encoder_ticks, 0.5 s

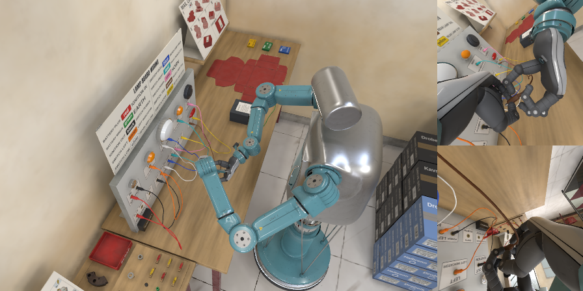R joints 80 10 -103 103 0 -41 -48, 486 156 215, 88 47 9, -28 66 -70, 10, tips 18 29 106, 18 65 108, 7 44 74. L joints 58 41 -45 103 74 -77 -13, 495 156 203, 0 1 -100, -50 87 1, 0, tips 18 -35 106, 19 -56 107, 6 -45 63. Torso joints 354. Base. Camera 200 877 1329, 20 -61 -77, -95 -32 0
2953,2165,877,3222,2044,1584,1505,10,18,29,106,18,65,108,7,44,74,2707,2516,1538,3224,2893,1176,1896,0,18,-35,106,19,-56,107,6,-45,63,354,0,0,2048

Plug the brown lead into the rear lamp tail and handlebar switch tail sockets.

2954,2165,877,3222,2044,1584,1505,1,18,34,106,19,55,108,7,44,74,2707,2516,1538,3224,2893,1176,1896,0,19,-48,100,22,-43,98,6,-45,62,354,0,0,2048
